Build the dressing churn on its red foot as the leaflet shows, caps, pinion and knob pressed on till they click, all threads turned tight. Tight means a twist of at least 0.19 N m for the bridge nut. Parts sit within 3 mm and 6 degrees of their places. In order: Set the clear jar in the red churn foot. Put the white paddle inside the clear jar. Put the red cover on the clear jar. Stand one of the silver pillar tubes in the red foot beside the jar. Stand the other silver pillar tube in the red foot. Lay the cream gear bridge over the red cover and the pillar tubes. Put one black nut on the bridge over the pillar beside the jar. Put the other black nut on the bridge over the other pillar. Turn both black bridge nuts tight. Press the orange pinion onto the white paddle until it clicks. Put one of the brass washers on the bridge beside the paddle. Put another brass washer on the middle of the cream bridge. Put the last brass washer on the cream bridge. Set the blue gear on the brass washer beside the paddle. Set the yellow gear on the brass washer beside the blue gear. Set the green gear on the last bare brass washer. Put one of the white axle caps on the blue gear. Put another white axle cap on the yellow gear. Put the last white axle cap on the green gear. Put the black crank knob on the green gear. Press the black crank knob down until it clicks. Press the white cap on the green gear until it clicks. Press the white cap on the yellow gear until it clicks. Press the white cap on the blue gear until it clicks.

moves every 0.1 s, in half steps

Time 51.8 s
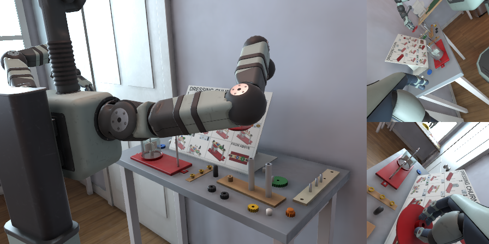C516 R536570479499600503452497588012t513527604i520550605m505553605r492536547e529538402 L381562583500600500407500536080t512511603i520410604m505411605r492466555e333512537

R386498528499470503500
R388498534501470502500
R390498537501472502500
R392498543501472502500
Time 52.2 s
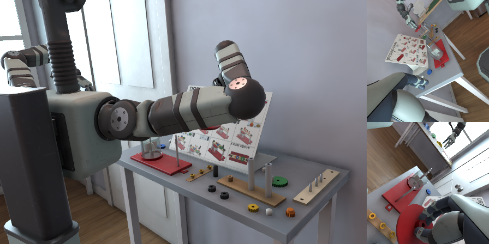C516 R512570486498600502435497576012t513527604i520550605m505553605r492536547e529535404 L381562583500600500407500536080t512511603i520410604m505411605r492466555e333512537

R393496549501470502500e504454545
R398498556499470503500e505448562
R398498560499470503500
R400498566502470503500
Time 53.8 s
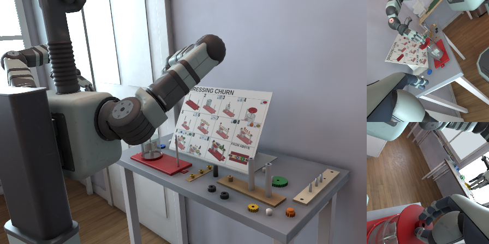C516 R459577528496600500404496527011t512527604i520550605m505553605r492536547e517512462 L381562583500600500407500536080t512511603i520410604m505411605r492466555e333512537

hold
hold
hold
R504500495
hold
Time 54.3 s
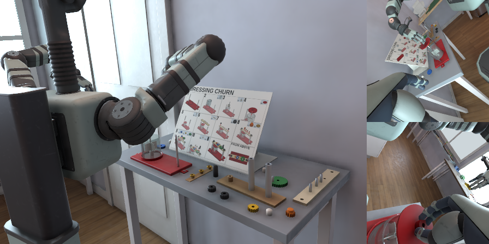C516 R459577528496600500404496527011t512527604i520550605m505553605r492536547e517512462 L380563584500600500407500536080t512511603i520410604m505411605r492466555e333512537

hold
hold
R501500497504500499500
R499500496510500501500
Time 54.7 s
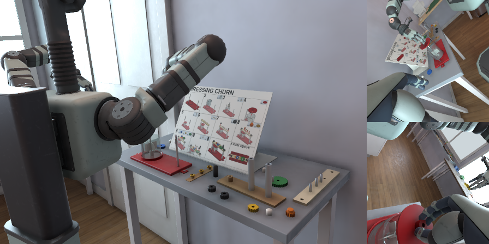C516 R459577528496600503404495527011t512527604i520550605m505553605r492536547e517512461 L380563584500600500407500536080t512511603i520410604m505411605r492466555e333512537

R501504494510500501500
R502506496
R501508497
R499508498
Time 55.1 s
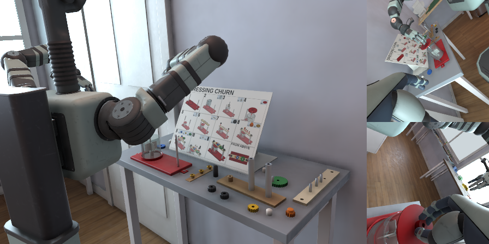C516 R459579527496600506404494527011t512527604i520550605m505553605r492536547e518512460 L380562583500600500407500536080t512511603i520410604m505411605r492466555e333512537

R501508497
R501506497
R501506497
R501508497
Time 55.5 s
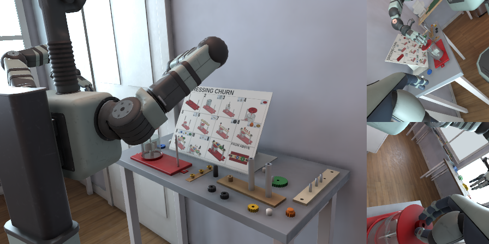C516 R459581528496600506404494527011t512527604i520550605m505553605r492536547e518513461 L380562583500600500407500536080t512511603i520410604m505411605r492466555e333512537

R501508497
hold
hold
hold
R501512497
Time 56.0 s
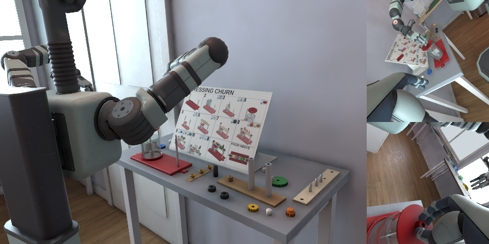C516 R459582528496600506404494527011t512527604i520550605m505553605r492536547e519514461 L380563584500600500407500536080t512511603i520410604m505411605r492466555e333512537

R501524497
R499532496
R498534497
R498528497
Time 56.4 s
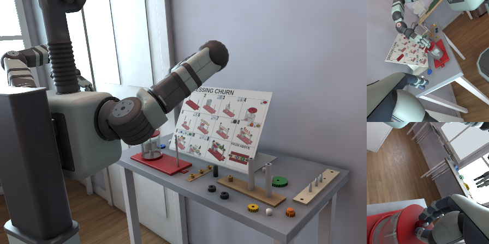C516 R459588528496600506404494527011t512527604i520550605m505553605r492536547e519516463 L380563584500600500407500536080t512511603i520410604m505411605r492466555e333512537

R501518497
R501508497e505512504
hold
hold
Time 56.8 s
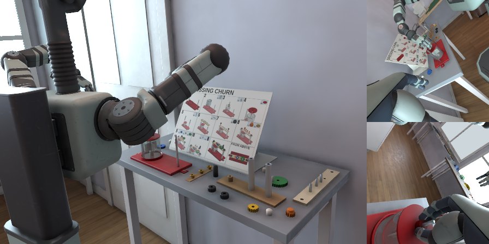C516 R459591528496600506404494527011t512527604i520550605m505553605r492536547e520518464 L380563583500600500407500536080t512511603i520410604m505411605r492466555e333512537

Rt501513496i498494498m500492496
hold
Re487478502
Re471456503
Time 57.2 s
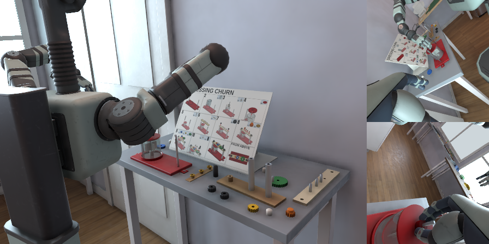C516 R459591528496600506404494527012t512527604i520550605m505553605r492536547e519516464 L380562584500600500407500536080t512511603i520410604m505411605r492466555e333512537

Re460448505
Re458452509
Re454454511
Re450458514
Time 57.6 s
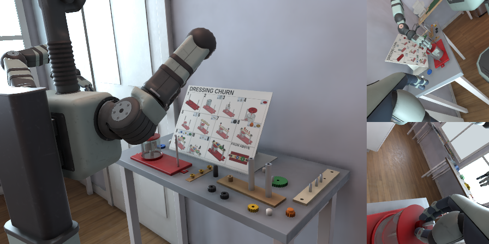C516 R459591528496600506404494527012t512527604i519550605m505553605r492536547e509505465 L380562584500600500407500536080t512511603i520410604m505411605r492466555e333512537

Re446462517
Re441468520
Re439472524
Re438478527
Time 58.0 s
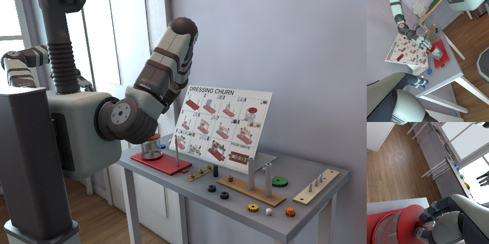C516 R459591528496600506404495527012t512527604i519550605m505553605r492536547e497497469 L380563583500600500407500536080t512511603i520410604m505411605r492466555e333512537

Re436484530
Re434490532
Re434496532
Re434504534
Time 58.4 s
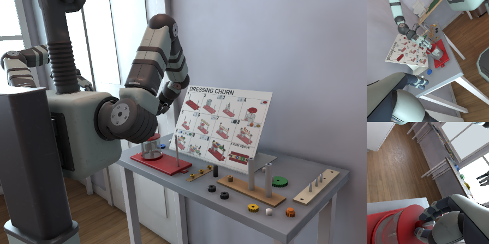C516 R459591528496600506404495527012t512527604i519550605m505553605r492536547e482494475 L380562584500600500407500536080t512511603i520410604m505411605r492466555e333512537

R501498497t501508498i500497499m500495498e445508529
Rt500501500i500499500m500499500e473506518
R501498497t500499500i500501500m500501500
R502498496
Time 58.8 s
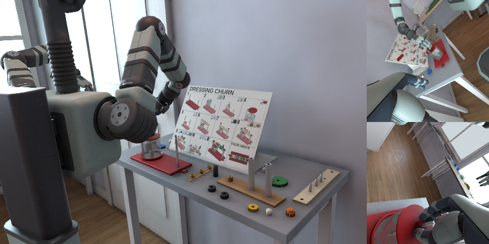C516 R459591528496600506404495527013t513526604i520551605m505553605r492536547e474495478 L380562584500600500407500536080t512511603i520410604m505411605r492466555e333512537

Ri500501500m500501500
R501496497t500499500i500501500m500501500
R501490497t500496500i500504500m500504500
R502476496t500491500i500509500m500508500r500499503
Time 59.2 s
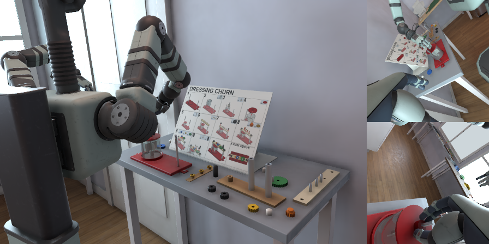C516 R459590528496600506404495527018t512524604i520553605m505556605r492536547e475495478 L380563584500600500407500536080t512511603i520410604m505411605r492466555e333512537

R506460491t500493500m500506500r500499504
R516448480r500499504
R533450463r500499505
R558468442500496500500i500501500r500499504
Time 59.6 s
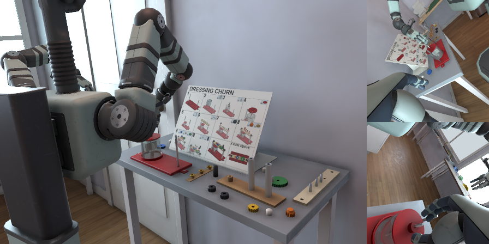C516 R463580524496600506404495527031t512517604i520561605m505561605r492534551e476489470 L380563584500600500407500536080t512511603i520410604m505411605r492466555e333512537

R577484427498494501500r500499504
R587494418498494501500
R588498415497496499500
R587500414497496499500
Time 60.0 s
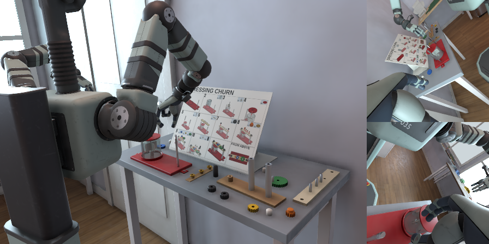C516 R481578508495600505403494523032t512517604i520562605m505562605r492533555e484487461 L381562584500600500407500536080t512511603i520410604m505411605r492466555e333512537

R586498416499494498500
R588500415499494498500
R589500417497494499500
R591500416497494499500
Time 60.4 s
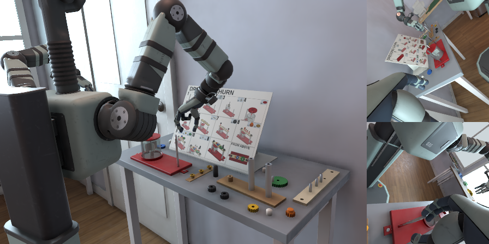C516 R500578490495600504402495519032t512517604i520562605m505562605r492533555e492487453 L380562583500600500407500536080t512511603i520410604m505411605r492466555e333512537

R589500417497494499500
R588500415498494497500
R588500415498494497500
R588500415497494499500
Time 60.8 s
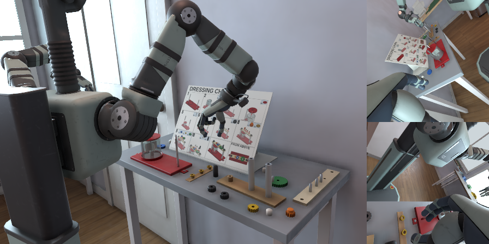C516 R519578472496600503401496515032t512517604i520562605m505562605r492533555e502490446 L380562583500600500407500536080t512511603i520410604m505411605r492466555e333512537

R588500415497496499500
R587500418499496498500
R578506426499494498500
R558522442
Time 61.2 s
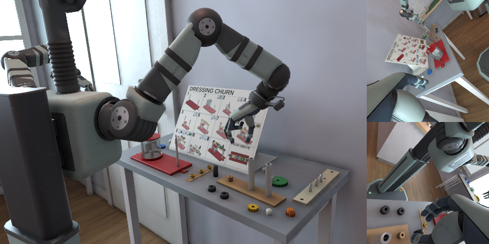C516 R536578457496600502401496512032t512517604i520562605m505562605r492533555e513497435 L381562583500600500407500536080t512511603i520410604m505411605r492466555e333512537

R536534464
R516534484
R504526495499498498500
R499512498
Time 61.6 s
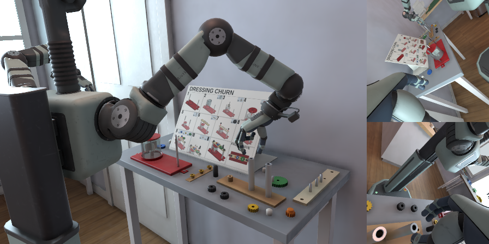C516 R544586450496600501401496510032t512517604i520562605m505562605r492533555e518503436 L381562583500600500407500536080t512511603i520410604m505411605r492466555e333512537

hold
hold
hold
hold
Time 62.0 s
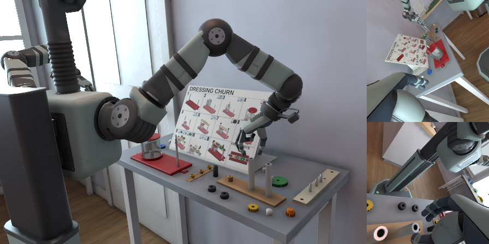C516 R544586450497600501401497510032t512517604i520562605m505562605r492533555e518503437 L381562583500600500407500536080t512511603i520410604m505411605r492466555e333512537

hold
R497500499
R496500501
hold
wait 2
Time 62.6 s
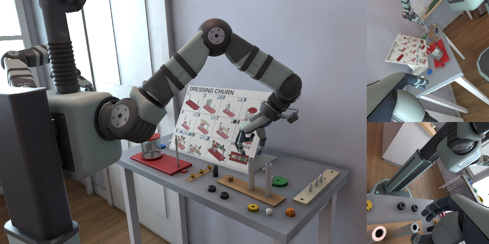C516 R543586451497600501401497510032t512517604i520562605m505562605r492533555e518503437 L381562583500600500407500536080t512511603i520410604m505411605r492466555e333512537

R501506497
R499514496
R499520496
R499520498498500501500t500502500i500499500m500499500
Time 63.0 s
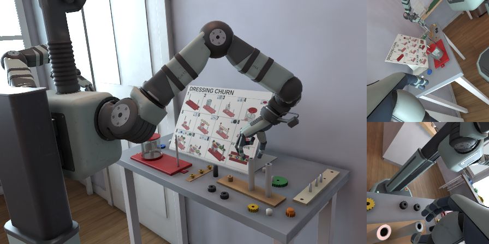C516 R543589450496600500401496510032t512517604i520562605m505562605r492533555e519504439 L381562583500600500407500536080t512511603i520410604m505411605r492466555e333512537

R499520498t500505500i500495500m500495500
R499516498
R499510498t501500500i501500500m500500501
R499504498t501505499i500498499m500498499r500500499
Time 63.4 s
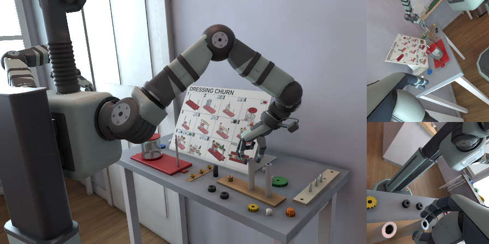C516 R543593450496600500401496510025t513521604i520558605m505558605r492533555e520506441 L381562583500600500407500536080t512511603i520410604m505411605r492466555e333512537

R499502498t500500501i500499500m500499500r500501500
Rt500501500i500499500
Rt500504499i499497500m500497499r500500499
Rt500502500i500499500m500498500r500500501
Rt500504500i500496500m500496500
Rm500496501r500500501
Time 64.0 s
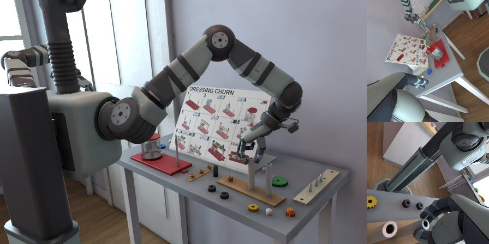C516 R543593450496600500401496510017t513525604i520555605m505554605r492534556e520506441 L381562583500600500407500536080t512511603i520410604m505411605r492466555e333512537

Rt500503500i500496500m500496500
Rt499504500i500496500m500495500
Rt499499500i500496500m500500499
Rm500501500
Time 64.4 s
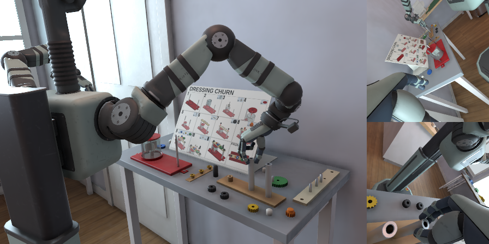C516 R543593450496600500401496510013t513526605i520551605m505551606r492534556e520506441 L381562583500600500407500536080t512511603i520410604m505411605r492466555e333512537

Rt501506498i499499499m500497498r500500499
Rt502513496i499498499m500494498r500500497
Rt501509498m500495499
Rt500508498i500496499
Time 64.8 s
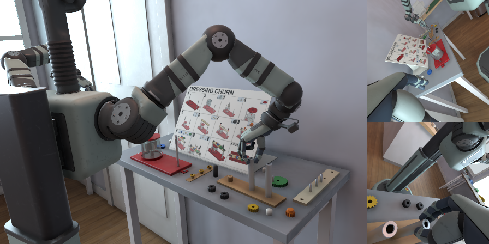C516 R543593450496600500401496510011t513528604i520551605m506552605r492534553e520506441 L381562583500600500407500536080t512511603i520410604m505411605r492466555e333512537

Rm499494498r500500498
Rt500508498r500500498
Rr500500498
Ri499497499r500500498
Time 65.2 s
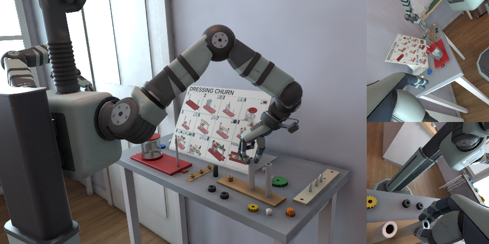C516 R543593450496600500401496510010t513527604i520549605m505551605r492534551e520506441 L381562583500600500407500536080t512511603i520410604m505411605r492466555e333512537

hold
Rt499509498r500500498
Re494492492
Re490486485
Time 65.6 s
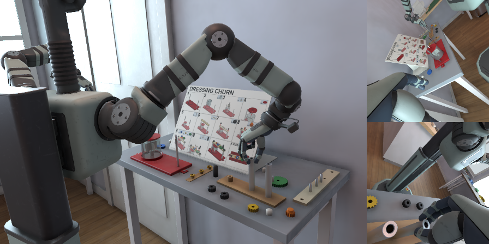C516 R544593450496600500401496510010t513527605i520550605m505551605r492534549e520505440 L381562583500600500407500536080t512511603i520410604m505411605r492466555e333512537

Rr500501498
Re493490486
R499498498
R498482497
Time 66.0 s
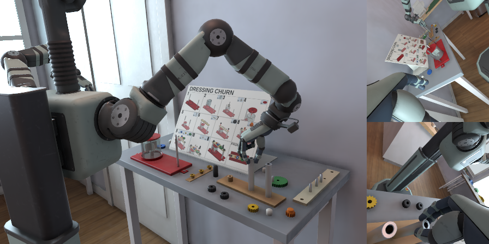C516 R543593450496600500401496510010t512527605i520550605m505551605r492535547e518503437 L381562583500600500407500536080t512511603i520410604m505411605r492466555e333512537

R496464498r500501499
R490446507
R478434517500498500500
R453436541502492499500t500511496m500493497e453458490
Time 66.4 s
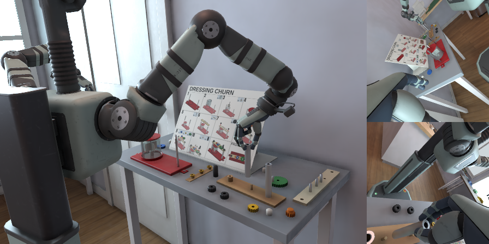C516 R540580453496600500400496509010t512527605i520550605m505551605r492536546e513498433 L381562583500600500407500536080t512511603i520410604m505411605r492466555e333512537

R428446565502488499500t500513496i499496499
R415454578500486500500t500513495m500492496
R413456582500486500500i499495498
R413458582500486500500
